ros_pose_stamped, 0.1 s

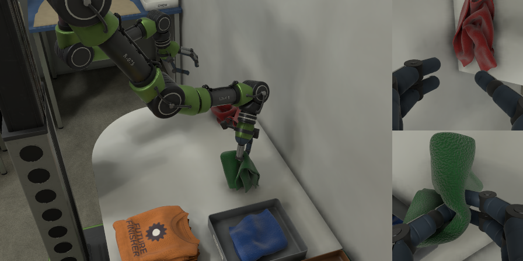R 530 -155 137, 0 0 -100, 63 77 0, 3, tips 0 -9 142, 12 12 145, -12 11 145. L 488 306 224, 72 -20 -67, -65 17 -74, 39, tips 0 28 146, 12 -27 147, -12 -28 147. Base. Camera 61 -1103 1152, 23 72 -65, 95 -30 0
right_pose: {position: {x: 0.5303, y: -0.1548, z: 0.1366}, orientation: {x: -0.336, y: -0.942, z: 0.001, w: 0.001}}
right_gripper: {position: 0.0032}
right_thumb: {thumb_x: 0.0000, thumb_y: -0.0086, thumb_z: 0.1418}
right_index: {index_x: 0.0115, index_y: 0.0122, index_z: 0.1451}
right_middle: {middle_x: -0.0115, middle_y: 0.0113, middle_z: 0.1450}
left_pose: {position: {x: 0.4883, y: 0.3064, z: 0.2236}, orientation: {x: -0.558, y: 0.723, z: -0.325, w: 0.245}}
left_gripper: {position: 0.0388}
left_thumb: {thumb_x: 0.0000, thumb_y: 0.0284, thumb_z: 0.1461}
left_index: {index_x: 0.0115, index_y: -0.0273, index_z: 0.1470}
left_middle: {middle_x: -0.0115, middle_y: -0.0277, middle_z: 0.1466}
base: {forward: 0.0000, left: 0.0000, turn_left: 0.000}

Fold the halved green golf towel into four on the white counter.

right_pose: {position: {x: 0.5205, y: -0.1670, z: 0.1354}, orientation: {x: -0.235, y: -0.972, z: 0.002, w: 0.002}}
right_gripper: {position: 0.0001}
right_thumb: {thumb_x: 0.0000, thumb_y: 0.0138, thumb_z: 0.1285}
right_index: {index_x: 0.0115, index_y: -0.0084, index_z: 0.1354}
right_middle: {middle_x: -0.0115, middle_y: -0.0090, middle_z: 0.1350}
left_pose: {position: {x: 0.4885, y: 0.3061, z: 0.2236}, orientation: {x: -0.558, y: 0.723, z: -0.325, w: 0.245}}
left_gripper: {position: 0.0389}
left_thumb: {thumb_x: 0.0000, thumb_y: 0.0285, thumb_z: 0.1460}
left_index: {index_x: 0.0115, index_y: -0.0270, index_z: 0.1469}
left_middle: {middle_x: -0.0115, middle_y: -0.0272, middle_z: 0.1465}
